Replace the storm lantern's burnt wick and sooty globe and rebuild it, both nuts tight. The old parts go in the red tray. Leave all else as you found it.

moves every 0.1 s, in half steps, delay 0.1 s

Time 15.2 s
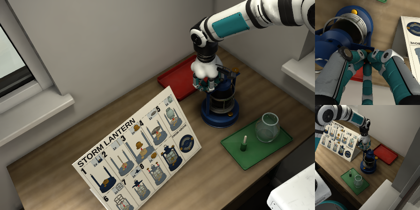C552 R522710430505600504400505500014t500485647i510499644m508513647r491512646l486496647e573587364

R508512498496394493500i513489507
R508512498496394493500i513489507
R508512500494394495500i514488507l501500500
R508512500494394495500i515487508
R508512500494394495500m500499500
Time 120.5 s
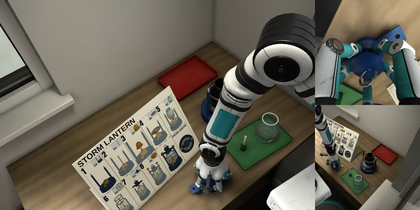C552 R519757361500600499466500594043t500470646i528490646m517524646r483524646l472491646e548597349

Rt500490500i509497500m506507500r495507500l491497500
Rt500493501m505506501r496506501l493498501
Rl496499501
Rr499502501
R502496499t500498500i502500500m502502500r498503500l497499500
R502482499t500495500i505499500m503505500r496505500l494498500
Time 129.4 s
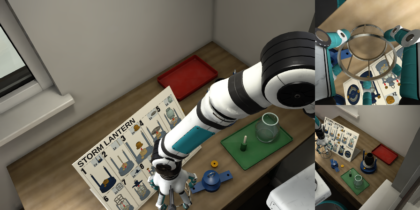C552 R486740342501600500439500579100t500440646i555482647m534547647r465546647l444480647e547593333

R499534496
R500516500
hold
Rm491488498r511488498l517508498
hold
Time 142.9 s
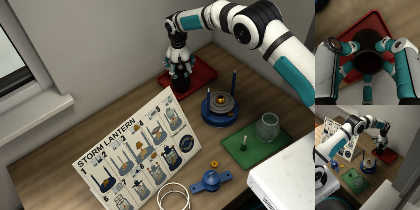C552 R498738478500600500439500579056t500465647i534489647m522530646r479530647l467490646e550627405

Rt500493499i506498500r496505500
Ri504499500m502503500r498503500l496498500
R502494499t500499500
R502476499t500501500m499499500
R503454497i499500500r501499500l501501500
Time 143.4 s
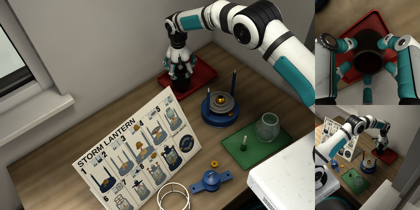C552 R498738478500600500439500579069t500458646i539487646m525535646r475534647l461487646e550627405

R510426491t500504500i497501500m497496500r502497500l503501500
R522408481t500503499i495501499m497497499r503496499l504502499
R543408462t500500501i499500500m500499500r500499500l500500501
R562420442t500499500m500500501r500499500l499500500
R575436428t500504499i494502498m496495498r504494498l506502498
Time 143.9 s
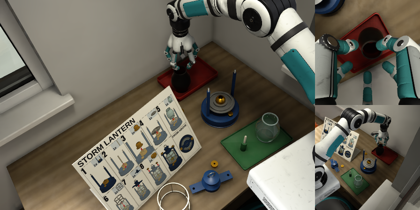C552 R502719474500600500439499579061t500461646i536488646m523531646r477531646l463488646e555610399

R583452421t500501500i500500501m499500500r501500500l501500500
R589470418t500502499i497501499m498497499r502498499l503501499
R589486418t500506499i492503498m495493498r505493498l508503498
R585502419t500500501i502500501m501501501r499501501l499500501
R578514425
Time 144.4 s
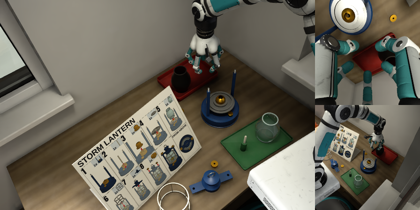C552 R524708453499600501439499579054t500463645i533489645m520528645r480528645l467489645e569586382

R559522445i506498502l495498502
R536526467
R517518487
hold
hold
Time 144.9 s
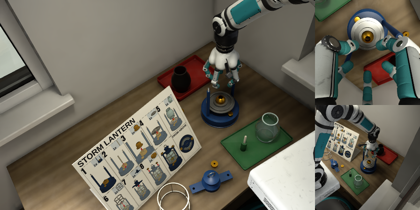C552 R537713440500600500439500579059t500462647i536488647m522531647r478530646l464489647e575581376

hold
R501520496
R501546496
R501576498
R501596498
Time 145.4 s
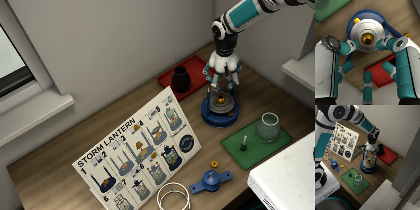C552 R537717440500600500439500579059t500462647i536488647m522531647r478530646l464488647e573583379

R501598498
R502586499
R504562499
R504538499
R502516499
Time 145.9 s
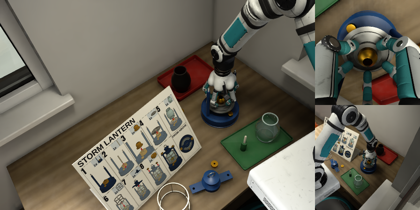C552 R537742440500600499439500579059t500462647i536488647m522531647r478530646l464488647e566595391

R502504499
hold
Rt500503500i498501500m499499500r501499500l501500500
R502500499500502500500t500506500i495502500m497496500r503496500l504501500
hold
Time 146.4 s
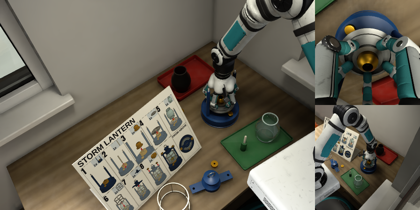C552 R537744440500600500439500579057t500463647i535489647m522530647r478530646l465488646e565596392

Rt500501500i495502500m497496500r503496500l504502500
R502500499t500500499i499500500m500500499r500500499l502501500
Rt500508497i491503497m495493497r505493497l508503497
Rt500515494i483505493m490486493r510487493l515505493
Rt500519492i477507489m486481490r514481490l521507490
Rt500517493i478507490
hold
Ri479506491l520505492
R504494499
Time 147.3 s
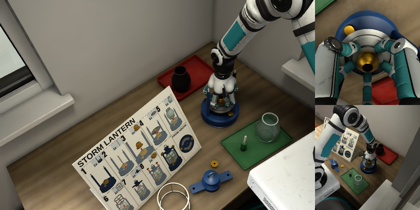C552 R537745440500600500440500580051t500467646i532490646m520528646r480527646l469490646e565596392

R502488499
R502482499
R502480499
R502484499
hold
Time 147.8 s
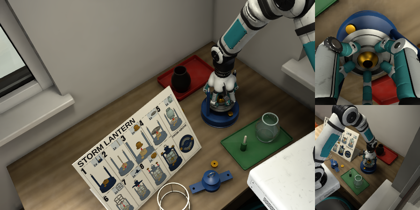C552 R537742440500600500440500580051t500467646i532490646m520528646r480527646l469490646e566594391

hold
hold
hold
R504476499
R504448499
R502412499
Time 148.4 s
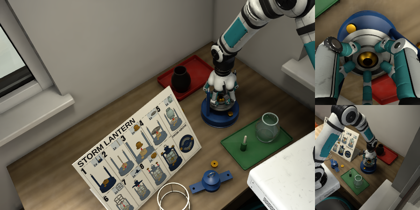C552 R537739440500600500440500580051t500467646i532490646m520528646r480527646l469490646e567593389

R501388498t500516494r515483491l520506491
R501378498
R504382501
R507402508
R516428518
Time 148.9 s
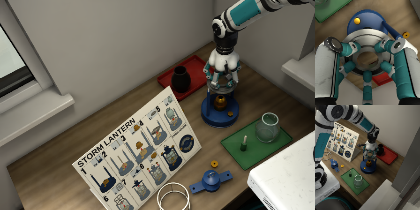C552 R537711440500600500440499580051t500467646i532490646m520528646r480527646l469490646e576580374

R536454546
R555470576
R569492592
R574512597
R571542592
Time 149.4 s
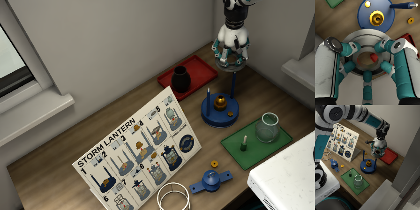C552 R547699455500600500440500580051t500467646i532490646m520528646r480527646l469490646e581580377

R563568581
R551592566
R537608550m486483491l520504491
R527618534
R519624524
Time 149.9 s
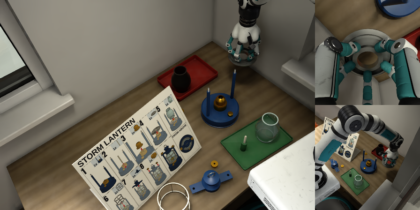C552 R562720475500600499440501580051t500467646i532490646m520528646r480527646l469490646e583594398

R512626513
R506626507
R502612501
R500592500
R499562498
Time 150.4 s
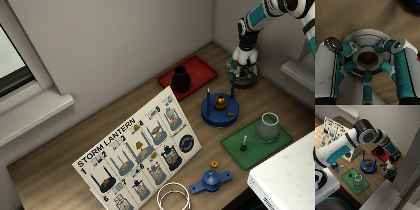C552 R566753480500600499440501580051t500467646i532490646m520528646r480527646l469490646e581615413

R501536496
R501514498
hold
hold
hold
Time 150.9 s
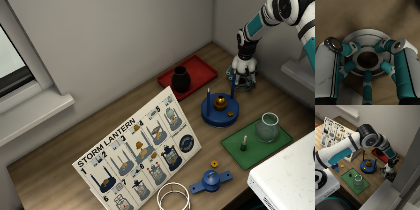C552 R566762480500600500440500580053t500466647i532490647m520528646r480528646l468490646e580621416

hold
Rt500508497i489503496m493491496r508491496l511503496
Rt500499500i499500500m500499500r500499500l501500500
Ri501500500m500501500r500501500l499500500
Rm500501500r500501500
Rt500500499i501500500m500501500r500501500
Rt500499500r500501500l499500500
Rt500498500i502499500m501501500r499501500l499499500
Rr499501500
R499486498t500499500r499501500
R499462498
R499428498t500503500i498500500m499497500r502498500l502501500
R498398492t500506499i492502498m496493498r505493498l507503498
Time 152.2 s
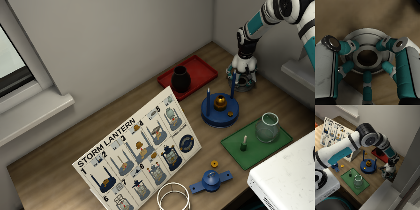C552 R566759480500600500440500580058t500463647i535489647m522530647r478530647l466489646e581619415

R491378484t500501500i499500500m500499500r501499500l501500500
R484372475t500501500i498500500m499499500r501499500l501500500
R476374467i501499501r499502501l498499501
R472378460
R465384450
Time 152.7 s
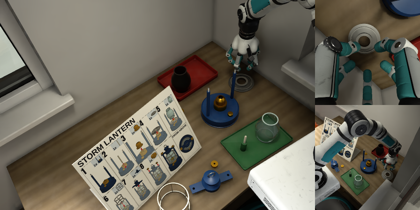C552 R562728475500600501440499580052t500466646i532489646m520527646r480527646l469490646e582597400

R457390438
R449410425
R439438412
R433482405
R434528409
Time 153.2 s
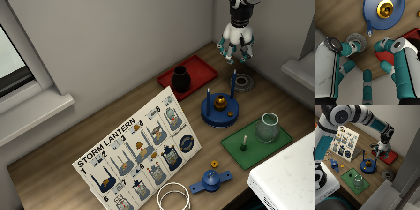C552 R549702457500600501440499580051t500466646i532489647m520527646r480528647l468489646e581581379

R447554426
R467554451
R486538473
R497516488
hold
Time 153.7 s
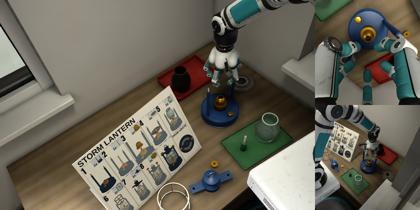C552 R537712441501600500440500580051t500466646i532489647m520527646r480528647l468489646e575581376

hold
R504520499
R502546499500498500500
R502576501
R502596501
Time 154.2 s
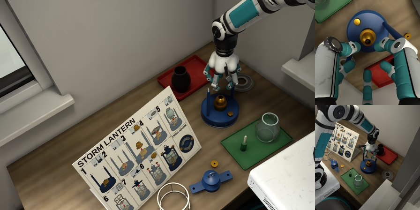C552 R537718440500600500439500580051t500466646i532489647m520527646r480528647l468489646e573583379

R502598499
R501588498
R503562497
R504538499
R502516499
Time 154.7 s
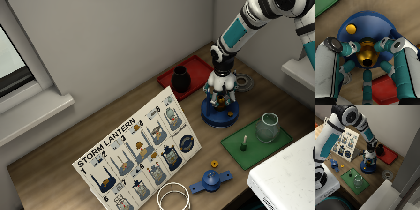C552 R536742440500600500439501579051t500466646i532489647m520527646r480528647l468489646e566595391

R502504499
hold
Rt500501500i498501500m499499500r501499500l501501500
Rt500505500i495502500m497496500r503496500l504502500
Rt500508500i492503500m495494500r505493500l508503500
Rt500510500i490504500m494492500r506491500l510503500
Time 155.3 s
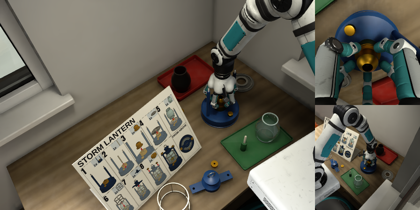C552 R536745440500600500439500579046t500469646i529490647m518525646r481526647l470490646e565596392

Rt500501499i498501499m499499499r501498499l502500499
Rt500504498i493502497m497495497r504495497l506502497
Rt500507496i489503494m494492495r506492495l509503495
Rt500508497i488504494m493490495r507490495l511504495
Ri489504495
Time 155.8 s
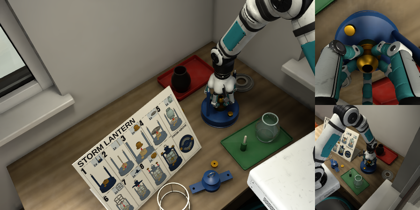C552 R536745440500600500439500579034t500475646i524492646m515520645r485520646l476492645e565596392

Rm494492496
Rt500506498i491503497m496494498r505493497l508502497
Rt500504498i493502497m497495498r504495497l506502497
Rl506502498
R502494499
R504476499
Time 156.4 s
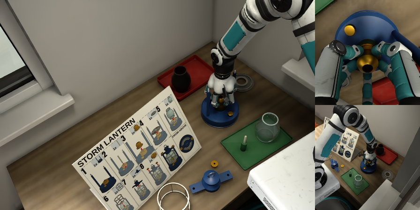C552 R536745440500600500439500579034t500475646i524492646m515520646r485520646l476492645e565596392

R503452497
R502418499
R502394499
R502390499t500505498i492503496m496494497l508502496
R505402496t500506498i491504496m495493497r505493497l509502496
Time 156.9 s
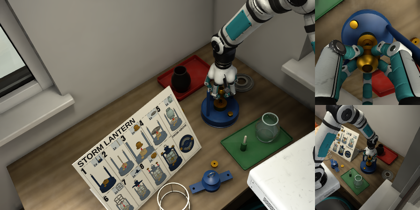C552 R536728440500600500439500579034t500474646i524492646m515520646r485520645l476492646e570587384

R520426484t500507497i490504495m494492496r506492496l510502495
R544450471i489504495
R577466463t500506498i491503496m495493497r505493497l508502497
R602480464t500504499i492502497m496495498r504495498l506502498
R611508488
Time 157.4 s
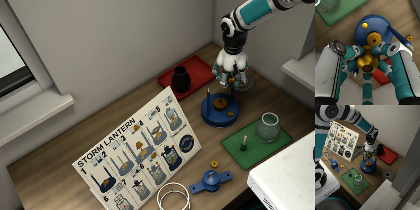C552 R546710434500600500439500579034t500475646i524493646m514520646r485520646l476492645e580576370

R606538519t500505498m496493497r505494497l508502497
R584568546t500507497i490503496m495492496r506492496l509503496
R563588559i489503495m494491495r506491495l510503495
R545602560
R530608554r506492495
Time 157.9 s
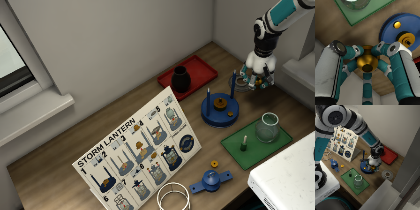C552 R570722440499600499439500579034t500475646i524492646m514520646r485520646l476492646e587580379

R519616542
R511618532
R505606517
R502588506
R500560500
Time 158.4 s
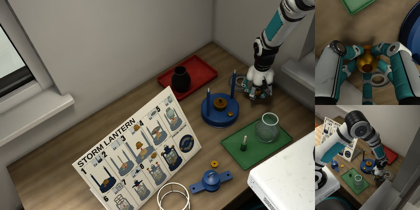C552 R575753451500600499439501579033t500475646i524492646m514520646r485520645l476492645e585600403

R500534500
R500514500t500506497i491503496m496494497r505494497l508502497
Rt500505498i493502497m497495498r504496498l506502498
hold
hold
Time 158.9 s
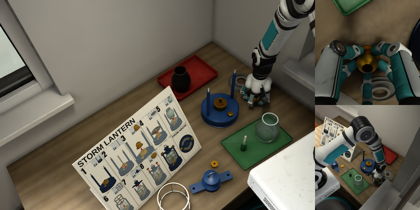C552 R575762451500600500439500579034t500475646i524492646m514520646r485520646l476492646e584607408

R501500498m496494497
Rt500504498i494502498m497496498r503496498l505501498
Rt500501499i498501499m499499499r501499499l502500499
Rt500499500i501500500m500501500r500501500l499500500
hold
Rt500499500m501501500r500501500l499500500
Rt500499500i501499500r499501500
Rt500497500i503499500m502502500r498502500l497499500
Rt500496500i505498500m503503500r497503500l496498500
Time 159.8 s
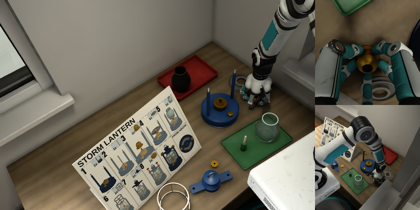C552 R575762451500600500439500579038t500473646i526492647m516522646r484522646l474492646e584607408

Rr498503500
Rt500497500m502503500
R500494500r499502500l498500500
R500476500i501500500
R501452498t500501500i498501500m500499500r501499500l501500500
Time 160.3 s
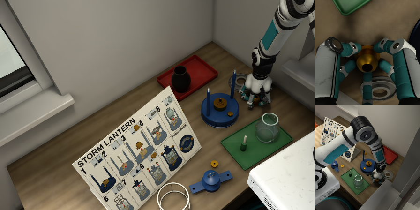C552 R575761451500600500439500579047t500468646i530490647m519526646r482526646l470490646e584607408

R501418496t500505500i495502500m497496500r503496500l505501500
R500394492t500508500i492503500m495493500r505493500l508502500
R495380483t500510500i495502500m494492500r505492500l509503500
R491380469t500504500i495502500m498497500r503496500l504502500
R483384455t500504500i496501500m497497500r502497500l504502500
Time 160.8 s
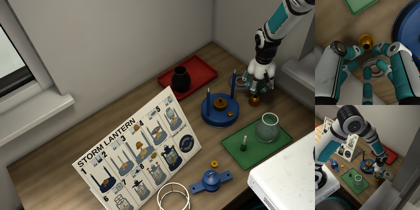C552 R574736448500600501439500579031t500477646i524492647m514519646r486519646l477492646e586591394

R474392445t500502499i494502498m497497498r503497498l504501498
R454406436t500500501i499500500m500499500r501499500l501500500
R433424436t500501500i498500499m500499500r501499500l501500500
R410456455t500503499i495501498m498496498r503496498l504502498
R395488483t500501500i501500501m501501501r499501501l499500501
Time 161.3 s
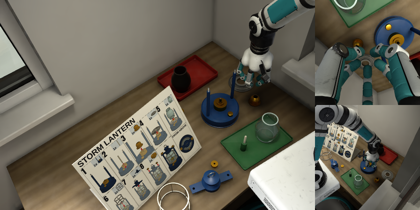C552 R561711433500600501439499579026t500478646i520493646m513517646r488517646l480493646e587575369

R396518514t500503499i497501499m498498499r502497499l503501499
R406536536t500499501i502500502m501502502r498502502l498499502
R434540538m500501501r499501501
R462534528
R485518513
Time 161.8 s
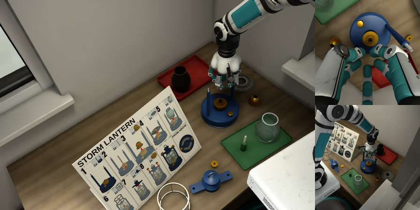C552 R538717439501600500439501579025t500480646i519494647m512517646r488516647l480494647e575581376

R499506502
hold
hold
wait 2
R502498501
hold
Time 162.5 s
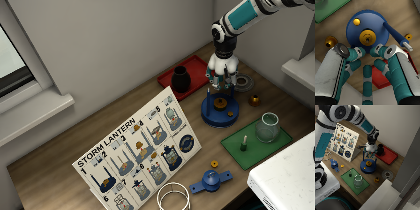C552 R537719440500600500439500579025t500479647i520494647m512517646r488517647l480494647e573583379

hold
hold
R502526499
R502558499
R502584499
R502594499
